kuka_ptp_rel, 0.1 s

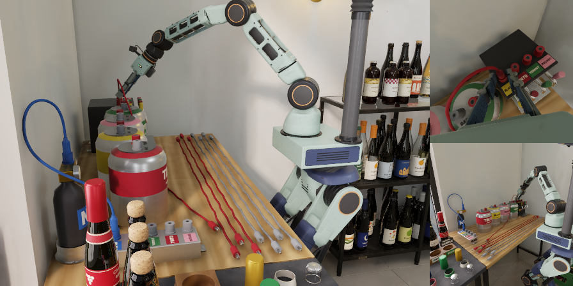R joints 29 35 -12 78 32 31 -37, 652 -412 253, 60 -25 -76, -38 -92 0, 30. Torso joints 324. Base. Camera 671 1325 551, -22 -93 -29, -97 23 0

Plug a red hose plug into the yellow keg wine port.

PTP_REL {A1 0.27, A2 -1.41, A3 0.27, A4 1.70, A5 0.13, A6 -0.10, A7 -0.42}
